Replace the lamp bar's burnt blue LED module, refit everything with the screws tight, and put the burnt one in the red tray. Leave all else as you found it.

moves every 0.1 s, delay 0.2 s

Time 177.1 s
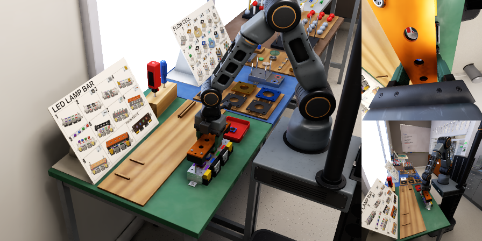C534 R523734558500600500588500453056e571614555

R501510499
R500511500
R500510500
R501508500
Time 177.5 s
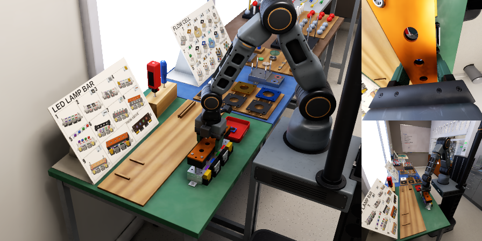C534 R523739557500600500588500453056e568616555

R500506500
R501504500
hold
hold
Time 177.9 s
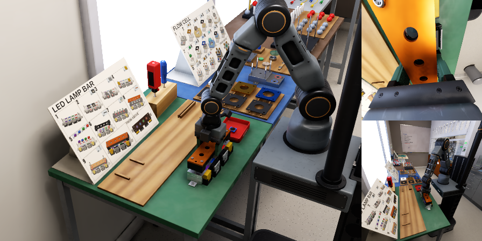C534 R523743557500600500588500453056e564618555

R500498500
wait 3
R499500500
R499502500
R499505500
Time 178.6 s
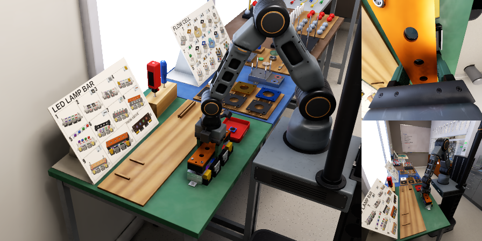C534 R523743557500600500588500453056e564618555

R500507500
R500505500
hold
hold
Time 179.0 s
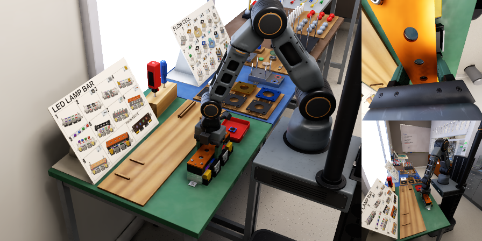C534 R523746557500600500588500453056e562619555

hold
hold
R500501501500500500519
hold
hold
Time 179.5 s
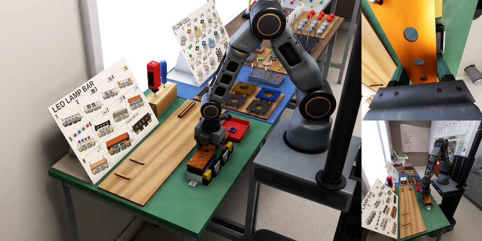C534 R523746557500600500588500453056e562620555

hold
hold
hold
R500497500
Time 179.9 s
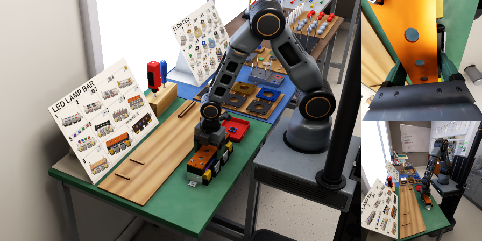C534 R523746558500600500588500453075e561620556

R500486500
R500474501
R499470509500497500500
R497472519500493500489
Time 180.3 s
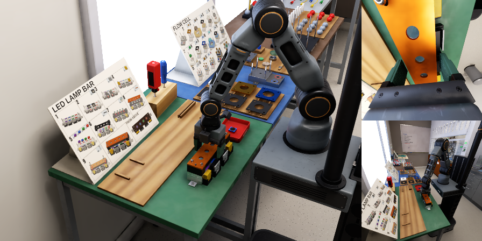C534 R523742558500600500588500453075e563618555

R494479533500488501500
R491484543501483501500
R488486547501481501500
R487487545502481501500
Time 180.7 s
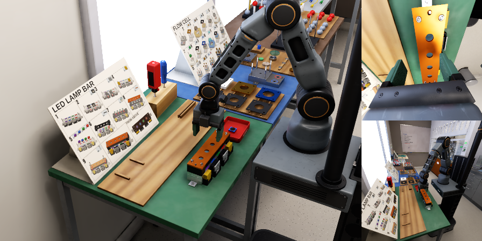C534 R521732568499600499594501465075e572614558

R485488543502481502500
R484488542502481502500
R482489540503481502500
R481489539503481502500
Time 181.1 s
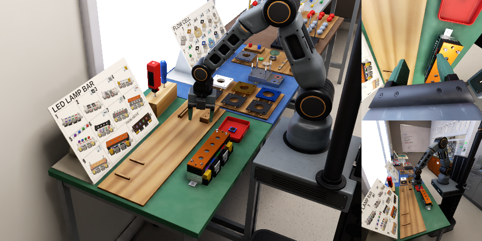C534 R515726587496600500600504492064e573614565

R480489537503481502500
R480490536504481502500
R479490535504481502500
R478490534504482503500
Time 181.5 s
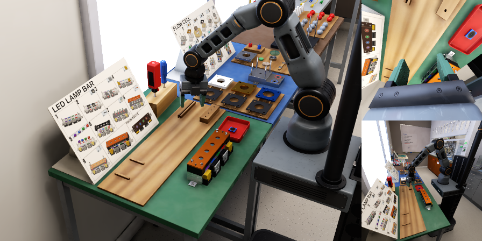C534 R506721603493600503598506520064e570617571

R478490533504482503500
R478490533505482502500
R476490532506481502500
R475491531506482502500
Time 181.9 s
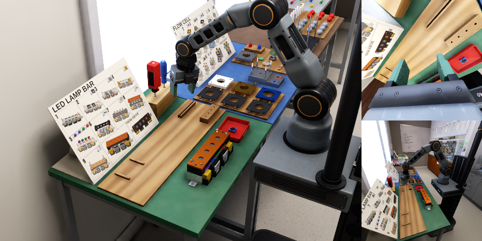C534 R497717617488599506588508546064e566621576

R475491531506482503500
R475491531506482503500
R475491530507482502500
R475492528507483502500
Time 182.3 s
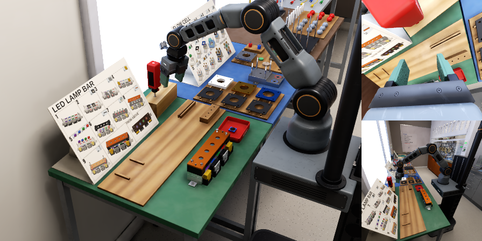C534 R486713630483598510572506569064e561627582

R479494522506487502500
R485495516505491502500
R492497509503495502500
hold
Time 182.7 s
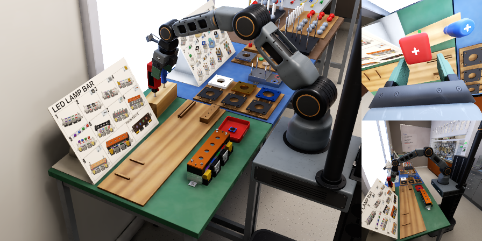C534 R477710641478596514555501583064e556635587

hold
R500500500
R498500501500500499500
R492505505499499498500
R486510508498499496500
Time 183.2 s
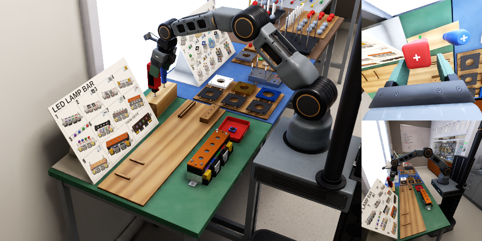C534 R475710642476596515553500585064e555636588

R484512510497499495500
R485510509498499496500
R491507506
hold
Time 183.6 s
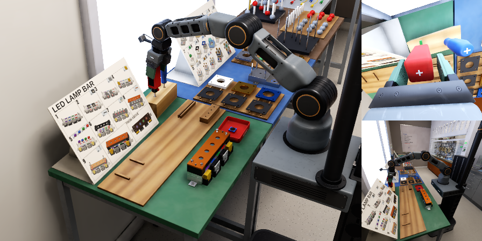C534 R471713645481597512552500586064e549646592

R500500500500500500500
R501499500500500500460
R500500500500500500460
R500500500500500500460
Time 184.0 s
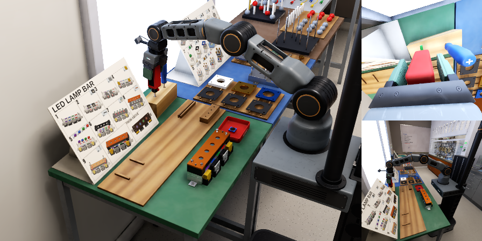C534 R468715646482598511551499586064e547652593

R500500500
R500500500500500500460
R500500500500500500460
R500499500500500500460
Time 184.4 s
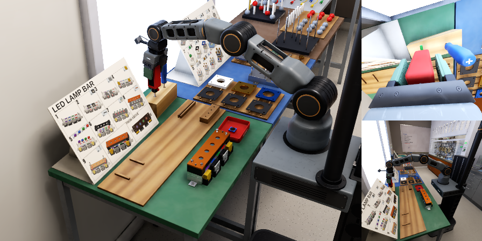C534 R468715646483598511551499586053e547652593

R500500500500500500490
R500500500500500500490
R500500500500500500490
hold
hold
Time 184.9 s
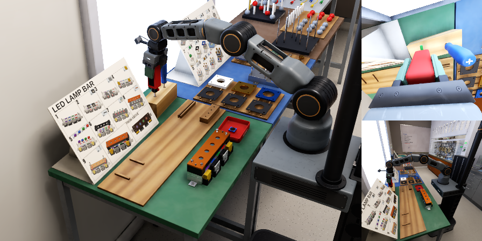C534 R468715646483598511551499586042e547652593

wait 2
R500488500
R500476500
R500466500
R500465500
R500468500
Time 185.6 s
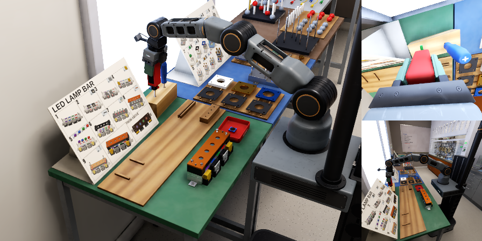C534 R468710646483598511551499586042e547651593

R501474499
R507481492
R514486483
R523488472
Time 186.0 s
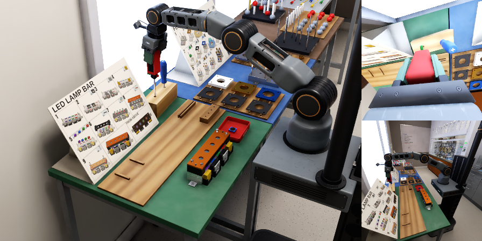C534 R468698646483598511551499586042e548649593

R530488464
R533489459
R534490457
R533492456499499499500
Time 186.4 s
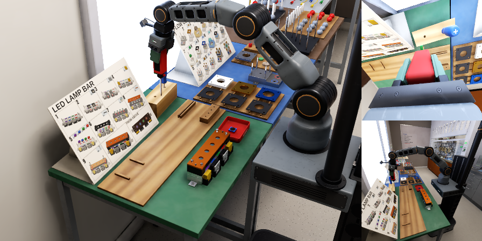C534 R477693636482598512551499586042e557631584

R533493455
R532494454
R531495454
R529497454500499500500
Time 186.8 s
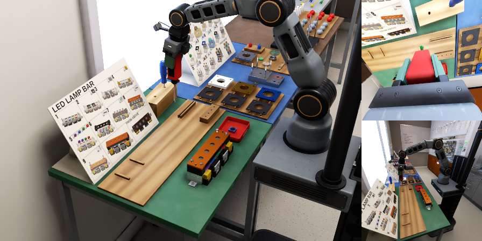C534 R491689618482598511550499586042e572616572

R528498453
R528499452
R527501452
R525502452499499499500
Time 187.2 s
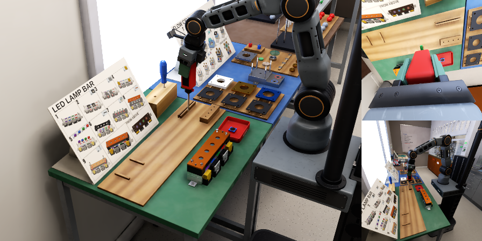C534 R504688598482598511550499587042e587609561

R524503451
R523505451
R522506451
R521507450
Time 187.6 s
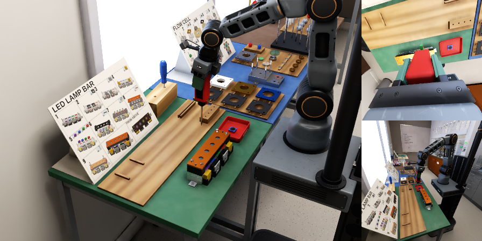C534 R516689578482598511549499587042e601606554

R520508450
R519509449
R517510450499499500500
R516511449
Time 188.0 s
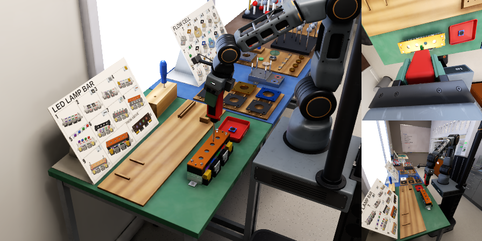C534 R525692557482598511549499587042e611606553

R515512449
R514514449500499499500
R513516450
R512522452
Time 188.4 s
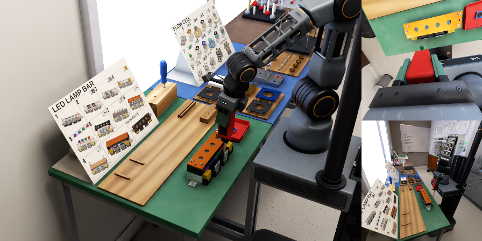C534 R533697535482598511548499588042e612606555

R509528457
R507536466
R504542475
R502544485
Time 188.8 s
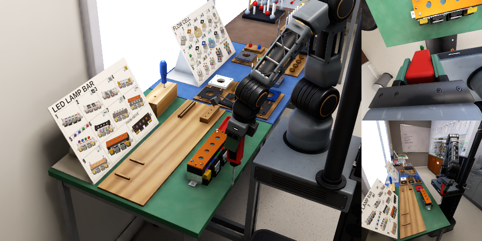C534 R539707516482598511548499588042e603606551

R501545492499499500500
R500546497
R500544499
R499537499
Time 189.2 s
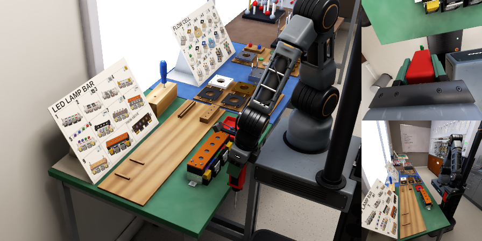C534 R541726509482598511547499588042e589609538

R499529499
R500516500
R501505500
hold
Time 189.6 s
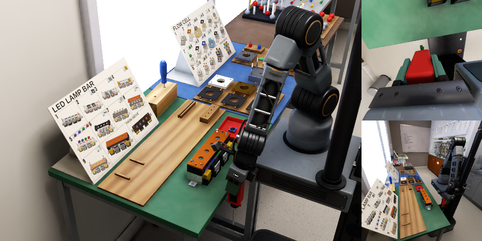C534 R541742508482598510547499588042e577616528

hold
R493501504
R487502508499500500500
R486502508
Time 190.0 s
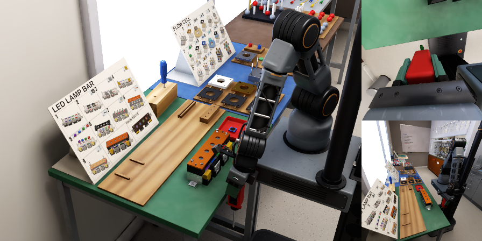C534 R541744508482598510547499588042e576617527

R488500506
R493499504
hold
hold
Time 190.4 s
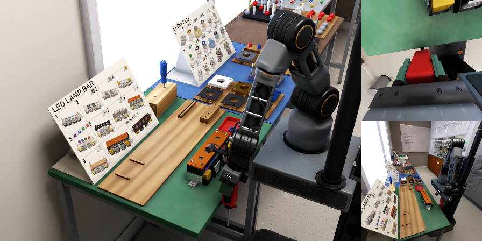C534 R536745511483598509547500588042e573618528

R510496495
R518491490
R516477491500499500500
R508462496500498500500
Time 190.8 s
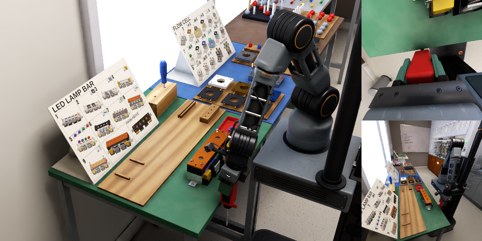C534 R536744511482598509547500588042e573617528

R503451500500497500500
R501446500500496500500
R500444500500496499500
R499443501500496500500
